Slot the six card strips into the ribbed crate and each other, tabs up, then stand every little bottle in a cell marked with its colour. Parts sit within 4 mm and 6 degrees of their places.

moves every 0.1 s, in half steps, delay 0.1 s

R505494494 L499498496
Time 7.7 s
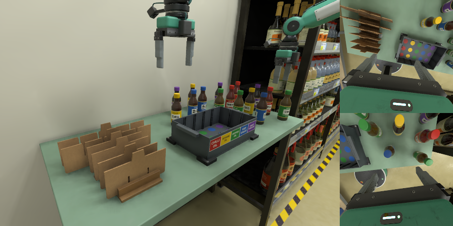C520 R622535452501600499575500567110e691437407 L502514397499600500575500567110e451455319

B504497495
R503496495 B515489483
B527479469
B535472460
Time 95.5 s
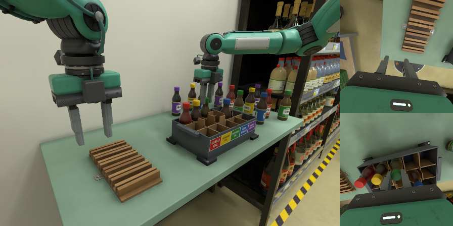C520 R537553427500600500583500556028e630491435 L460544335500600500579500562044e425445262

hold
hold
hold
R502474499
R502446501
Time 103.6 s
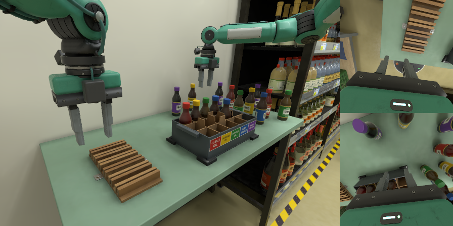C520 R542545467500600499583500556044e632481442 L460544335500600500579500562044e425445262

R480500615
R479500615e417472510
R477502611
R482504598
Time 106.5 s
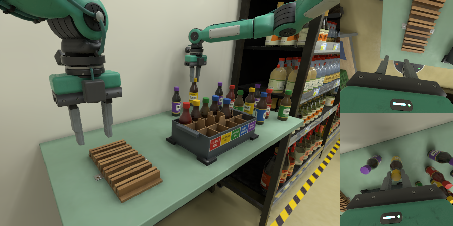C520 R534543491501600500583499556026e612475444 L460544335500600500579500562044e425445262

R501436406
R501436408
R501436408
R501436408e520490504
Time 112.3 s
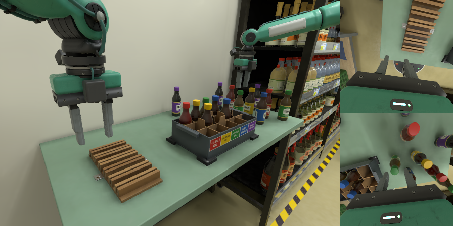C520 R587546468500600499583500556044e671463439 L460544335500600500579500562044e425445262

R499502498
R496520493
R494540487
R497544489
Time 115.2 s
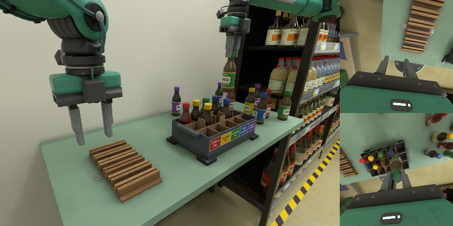C520 R556510430501600500583499555026e649461448 L460544335500600500579500562044e425445262

R445472429e417508510
R462512451e444520500
R482566474e478536490
R497588490e500542485
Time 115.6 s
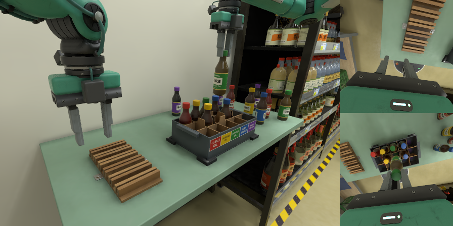C520 R546511417501600500583499556026e633464449 L460544335500600500579500562044e425445262

R504572499e507532488
R504540501
hold
hold
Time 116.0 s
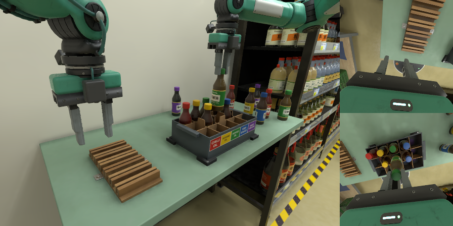C520 R546523417500600500583500556026e633471447 L460544335500600500579500562044e425445262

hold
R503524497
R505556496
R505582496
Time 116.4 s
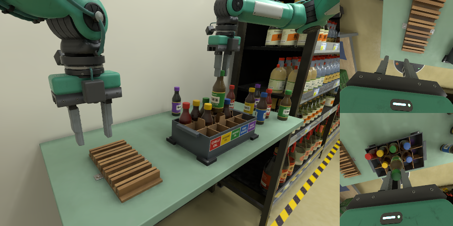C520 R546527416500600500583500556026e633471446 L460544335500600500579500562044e425445262

R504590499
R502596499
R502592499e497534482
R502564499e495520489
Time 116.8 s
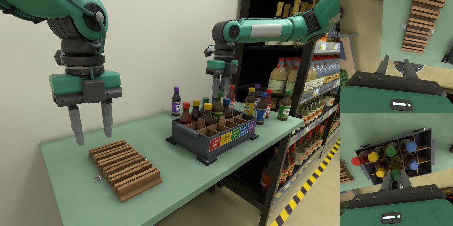C520 R546547416500600500583500556026e634480442 L460544335500600500579500562044e425445262

R504534499501500502518
R501510498
hold
hold
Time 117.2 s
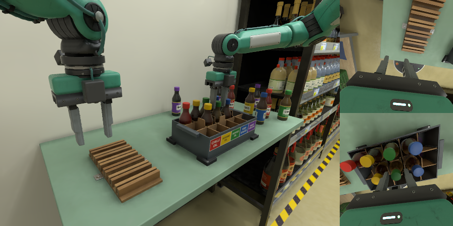C520 R546554416500600500583500556044e634483441 L460544335500600500579500562044e424445262

hold
hold
R502470499
R504442501
R512432507
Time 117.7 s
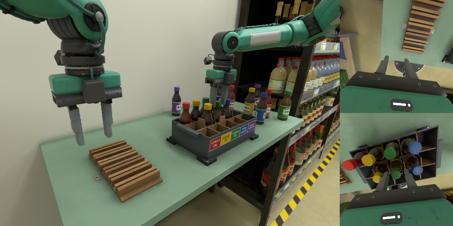C520 R546550416500600500583500556044e634482441 L460544335500600500579500562044e425445262

R527444515
R552480528
R574512544e573474499
R592520554e588468494
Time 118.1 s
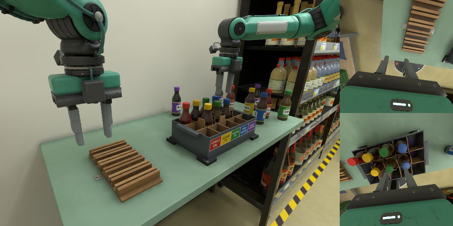C520 R553542420500600500583500556044e641477443 L460544335500600500579500562044e425445262

R595506559
R597500556
R597500556
R597502556
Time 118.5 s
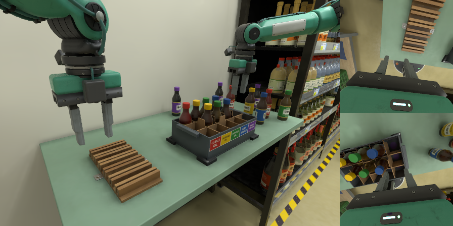C520 R572544432499600500583501556044e660470441 L460544335500600500579500562044e425445262

R595502557
R595502557e568454475
R595502559501500498500
R597500558
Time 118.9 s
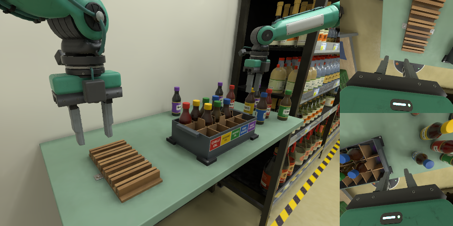C520 R591545445500600499583501556044e677461435 L460544335500600500579500562044e425445262

R594502555
R581502546
R563504535
R536502521
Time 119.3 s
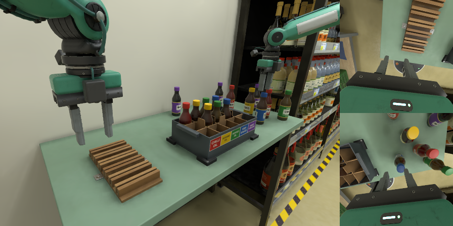C520 R609545456500600500583500556044e689453429 L461544335500600500579500562044e424445262

hold
hold
hold
hold
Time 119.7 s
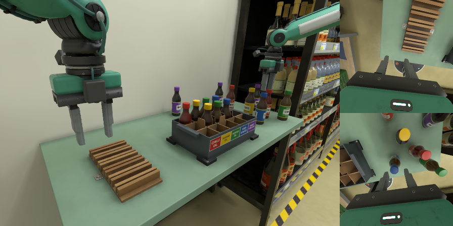C520 R612546458500600500583500556044e691451428 L460544335500600500579500562044e424445262

hold
hold
R499500498
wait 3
R494518495
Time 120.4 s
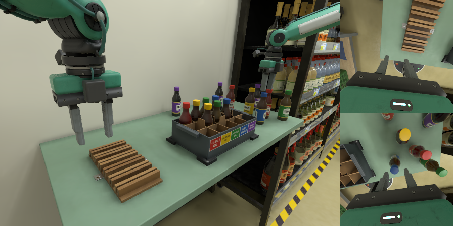C520 R612546458501600500583500556044e690452428 L460544335500600500579500562044e425445262

R491536492
R492542494
R497532497
R501516498
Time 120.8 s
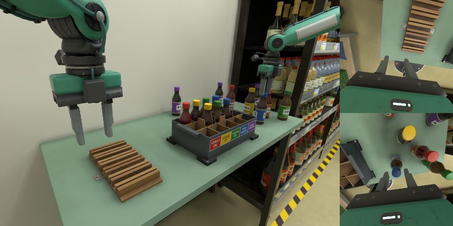C520 R610552457501600500583500556044e688455429 L460544335500600500579500562044e424445262

R501504498
hold
R501498498500500500473
hold
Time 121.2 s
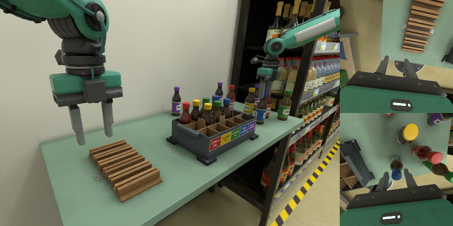C520 R610554457501600500583500556044e688456429 L460544335500600500579500562044e424445262

hold
R499500498
hold
hold
R490474488
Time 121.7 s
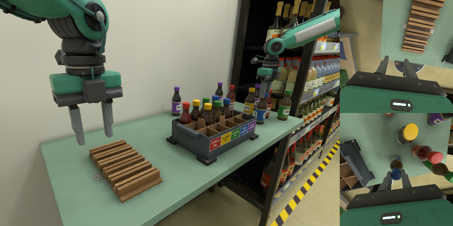C520 R610554457501600500583500556026e687456429 L460544335500600500579500562044e425445262

R476448476
R459426460e498484507
R443418444e488488514
R435416436e479494519
